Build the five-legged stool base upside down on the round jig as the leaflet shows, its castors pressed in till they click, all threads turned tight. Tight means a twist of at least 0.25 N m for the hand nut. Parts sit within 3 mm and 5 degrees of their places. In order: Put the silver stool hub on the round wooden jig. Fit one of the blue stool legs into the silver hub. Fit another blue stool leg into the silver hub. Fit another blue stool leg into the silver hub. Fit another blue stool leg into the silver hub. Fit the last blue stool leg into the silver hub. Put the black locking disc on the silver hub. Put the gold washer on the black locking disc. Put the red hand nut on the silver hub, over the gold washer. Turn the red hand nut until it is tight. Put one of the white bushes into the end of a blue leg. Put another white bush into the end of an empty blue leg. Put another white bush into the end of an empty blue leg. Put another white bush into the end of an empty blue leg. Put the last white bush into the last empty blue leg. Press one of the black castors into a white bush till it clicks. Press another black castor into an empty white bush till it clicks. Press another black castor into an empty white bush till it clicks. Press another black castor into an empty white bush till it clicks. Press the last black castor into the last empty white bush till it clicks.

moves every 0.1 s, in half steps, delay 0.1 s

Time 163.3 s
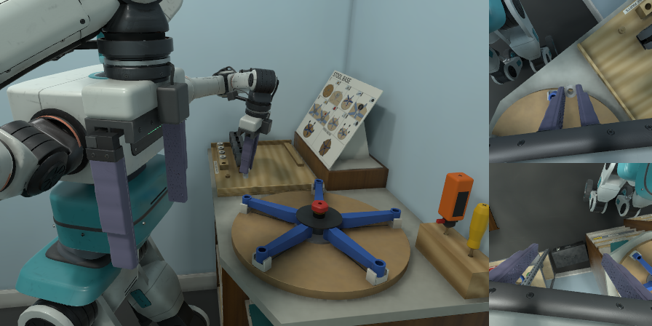C523 R471559342500600500521500598128e416526304 L498610494484598508537499593022e485559558

L501536462e524512479
L501518487e506500494
L502502497498502499500
L500500500
hold
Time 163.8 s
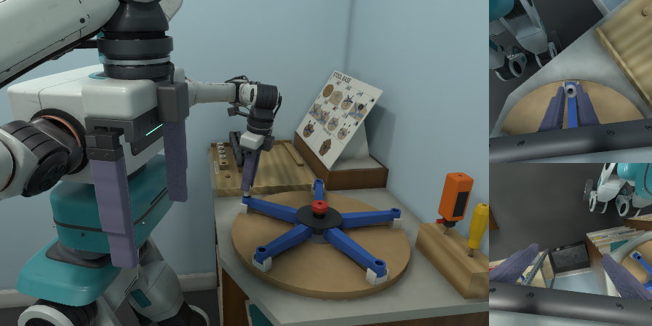C523 R471559342500600500521500598128e416526304 L498617483484598507538500592022e493563551

hold
L499504502
L499508502
L500510500
L500510500
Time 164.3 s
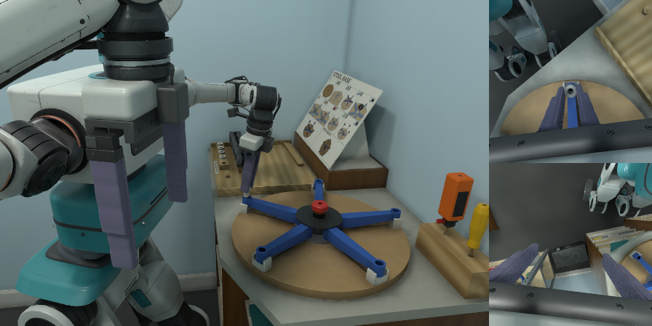C523 R471559342500600500522500598128e416526304 L498618484484598507538500592022e492563551

L500512500
L499514502
L499512502
L500510500
L500510500
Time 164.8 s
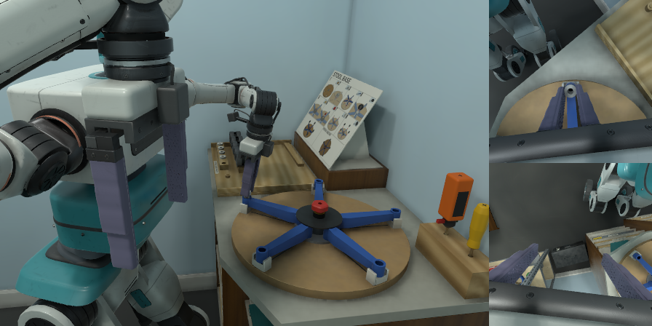C523 R471559342500600500522500598128e416526304 L498621484484599507538500592022e492564552

L500512500
L500512500
hold
hold
L500500500
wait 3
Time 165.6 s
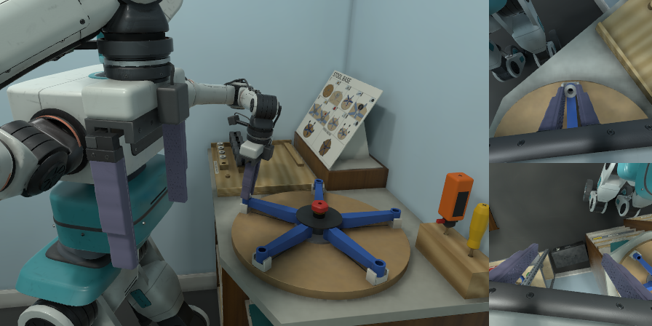C523 R471559342500600500521500598128e416526304 L498623484484598507538500592022e492565552

L500500500500500500513
hold
hold
hold
L500492500
L500466504500498500500
